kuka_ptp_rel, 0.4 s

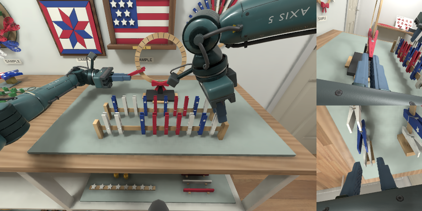R joints 137 24 -120 108 -60 96 -22, 384 -163 962, 0 -40 -91, 100 -1 0, 28. L joints 80 30 -79 39 -9 81 -93, 624 128 957, -1 -100 0, -100 1 0, 6. Torso joints 243. Base. Camera 117 0 1186, 80 0 -60, 0 -100 0

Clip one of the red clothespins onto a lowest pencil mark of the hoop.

R: PTP_REL {A1 -0.07, A2 -0.16, A3 0.00, A4 -0.12, A5 -0.01, A6 0.03, A7 0.02}
R: GRIP(0.0)
L: PTP_REL {A1 -0.09, A2 -0.43, A3 0.13, A4 -0.90, A5 0.15, A6 0.71, A7 -0.15}
L: GRIP(27.6)
